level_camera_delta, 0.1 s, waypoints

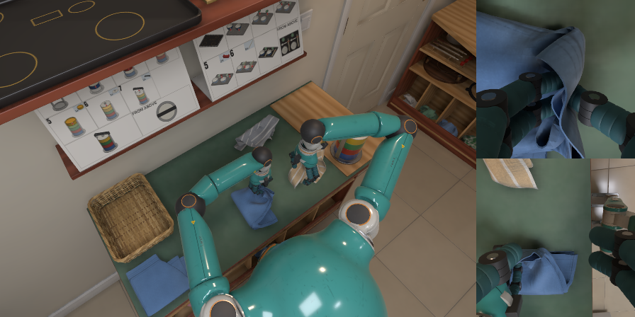R 200 944 572, 0 100 1, 54 0 -84, 55, tips 0 -37 145, 12 35 146, -12 36 146. L 58 1107 596, 0 100 1, 84 0 55, 0, tips 0 15 143, 12 0 145, -12 0 145. Base. Camera 1148, -2 83 56, 100 3 0

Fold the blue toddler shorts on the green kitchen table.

R500501500498500500501i500500500m500500500 L507499505500500500539t500518503i500469502m500469502 B500500500
